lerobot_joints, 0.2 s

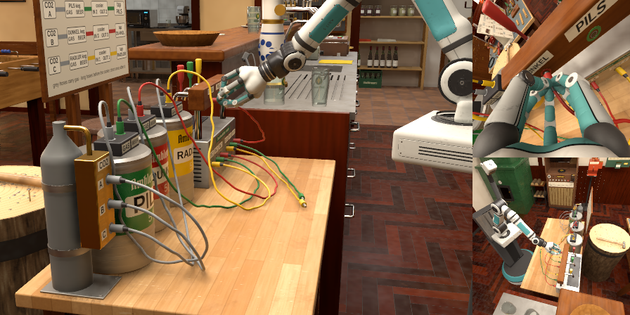R joints -8 23 114 136 19 40, 726 149 264, 78 34 -53, -53 -12 -84, 5, tips 0 -9 141, 11 -3 145, 10 6 144, -9 6 144, -11 -3 145. Torso joints 632. Base. Camera -279 1492 547, 56 -79 -27, -82 -58 0
{"j1.pos": -7.7, "j2.pos": 22.9, "j3.pos": 114.4, "j4.pos": 135.9, "j5.pos": 19.2, "j6.pos": 39.7, "grip.pos": 3, "thumb_x.pos": 0.0, "thumb_y.pos": -9.1, "thumb_z.pos": 140.6, "index_x.pos": 11.2, "index_y.pos": -3.5, "index_z.pos": 144.9, "middle_x.pos": 10.5, "middle_y.pos": 5.6, "middle_z.pos": 144.4, "ring_x.pos": -9.0, "ring_y.pos": 6.5, "ring_z.pos": 144.5, "little_x.pos": -10.8, "little_y.pos": -2.7, "little_z.pos": 145.4, "t1.pos": 632.2, "forward.pos": 0.0, "left.pos": 0.0, "turn_left.pos": 0.0}

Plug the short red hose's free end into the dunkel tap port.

{"j1.pos": -8.2, "j2.pos": 24.6, "j3.pos": 112.3, "j4.pos": 137.9, "j5.pos": 19.3, "j6.pos": 37.8, "grip.pos": 4, "thumb_x.pos": 0.0, "thumb_y.pos": -0.3, "thumb_z.pos": 134.8, "index_x.pos": -16.0, "index_y.pos": 5.6, "index_z.pos": 123.9, "middle_x.pos": -10.5, "middle_y.pos": -14.4, "middle_z.pos": 123.4, "ring_x.pos": 10.2, "ring_y.pos": -13.9, "ring_z.pos": 124.1, "little_x.pos": 18.5, "little_y.pos": 6.2, "little_z.pos": 122.6, "t1.pos": 632.2, "forward.pos": -0.2, "left.pos": -0.1, "turn_left.pos": 0.0}
